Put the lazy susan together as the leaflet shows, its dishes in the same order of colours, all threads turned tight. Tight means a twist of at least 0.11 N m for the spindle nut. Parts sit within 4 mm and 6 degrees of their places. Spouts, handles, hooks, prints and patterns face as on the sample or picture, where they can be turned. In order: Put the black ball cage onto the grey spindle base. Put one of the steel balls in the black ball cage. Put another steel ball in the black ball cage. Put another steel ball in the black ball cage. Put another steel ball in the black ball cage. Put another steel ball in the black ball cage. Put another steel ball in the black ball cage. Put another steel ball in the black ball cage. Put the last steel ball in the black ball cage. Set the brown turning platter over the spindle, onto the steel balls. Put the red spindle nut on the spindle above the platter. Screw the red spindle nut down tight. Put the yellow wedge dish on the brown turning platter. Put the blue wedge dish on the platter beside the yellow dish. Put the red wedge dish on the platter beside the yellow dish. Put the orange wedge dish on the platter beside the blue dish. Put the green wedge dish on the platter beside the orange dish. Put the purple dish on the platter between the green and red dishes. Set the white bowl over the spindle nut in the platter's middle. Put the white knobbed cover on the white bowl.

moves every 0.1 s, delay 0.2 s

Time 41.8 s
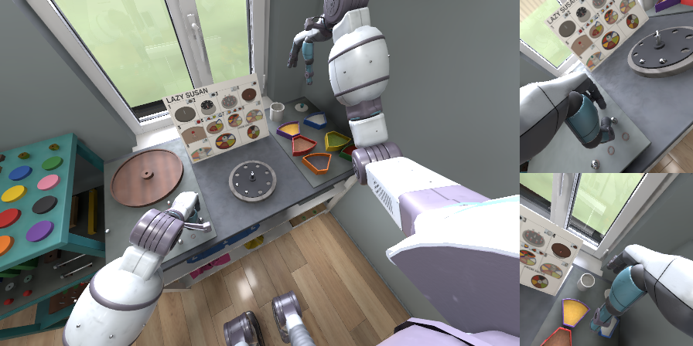C556 R538584429500600500462500593119t521486652i530630654m506630655e587603329 L440651305500600501521501402011t524464633i526420636m509446592e396634183 E478556

L498503499
hold
L500501500
hold
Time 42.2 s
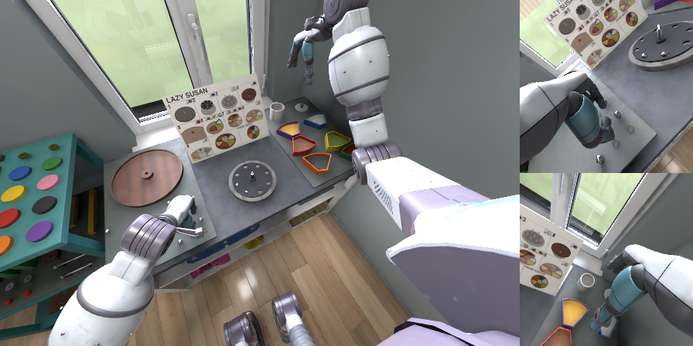C556 R538584429500600500462500593119t521486652i530630654m506630655e587602329 L438652303500600501519501402011t524464633i526420636m509446592e391631179 E478556

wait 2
L503505502499501500500
L507511504
L508517505
L508520505500500501500t500498500i500502500
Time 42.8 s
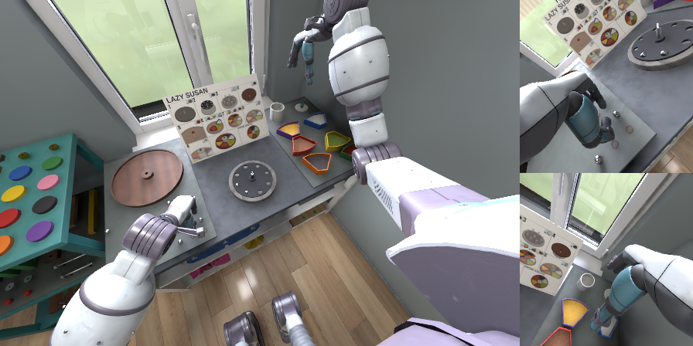C556 R538584429500600500462500593119t521486652i530630654m506630655e587602329 L439654304500600500518500402011t524464633i526420636m509446592e391631179 E478556

L505518503t500495500i501505500
L502513500i501505500
L500507499i501505500
Lt500502500i500505500
